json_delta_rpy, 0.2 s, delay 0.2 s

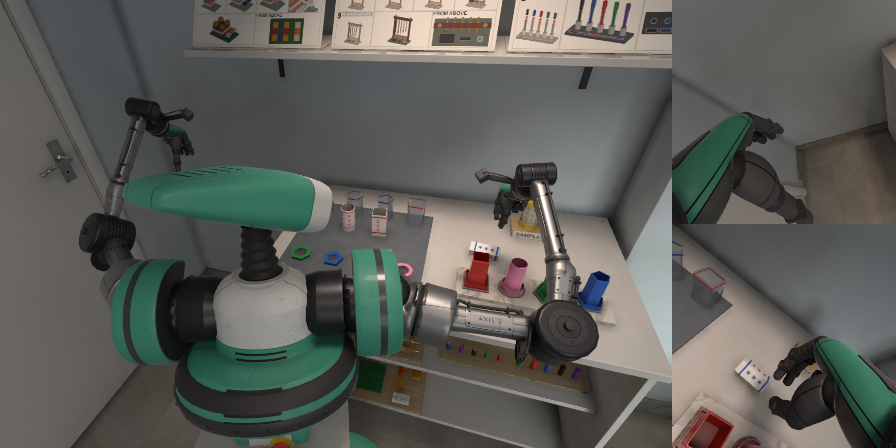R 419 -567 188, 1 3 -100, 96 -27 1, 20, tips 15 29 124, 24 64 126, 7 65 125, -10 40 66, -21 39 60. L 669 328 287, 0 0 -100, -100 0 0, 96, tips 15 12 123, 21 -106 124, 4 -106 125, -13 -107 122, -28 -104 102. Base. Camera -380 -150 784, 81 2 -59, -1 -100 -5

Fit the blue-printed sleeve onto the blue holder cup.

{"right": {"position": {"x": 15.6, "y": -8.2, "z": -12.3}, "rotation": {"roll": 6.5, "pitch": -1.9, "yaw": -3.1}, "grip": 0.69, "thumb": {"thumb_x": 0.0, "thumb_y": -4.5, "thumb_z": 0.1}, "index": {"index_x": -0.6, "index_y": 4.6, "index_z": 0.1}, "middle": {"middle_x": 0.0, "middle_y": 4.7, "middle_z": 0.0}}}
